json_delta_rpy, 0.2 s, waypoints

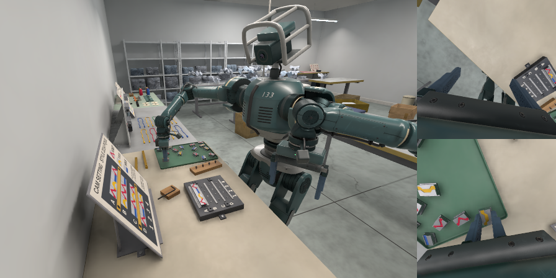R 422 -355 44, 0 1 -100, 40 92 1, 21. L 297 349 232, 0 0 -100, 39 -92 0, 110. Base. Camera 752 634 574, -49 -79 -38, -85 53 0

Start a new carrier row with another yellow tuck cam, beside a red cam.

{"right": {"position": {"x": -1.3, "y": 29.1, "z": 23.0}, "rotation": {"roll": 0.0, "pitch": 0.0, "yaw": -5.0}, "grip": 0.11}, "left": {"position": {"x": -0.1, "y": 0.2, "z": 0.0}}, "base": {"forward": -0.2, "left": 0.0, "turn_left": 0.0}}
